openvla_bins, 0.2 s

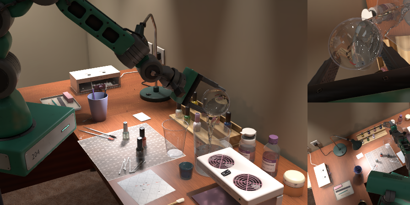R 201 -6 1226, 82 38 43, -48 87 14, 78. Camera 713, -1 -91 -40

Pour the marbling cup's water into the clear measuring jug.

128 127 125 142 134 125 171
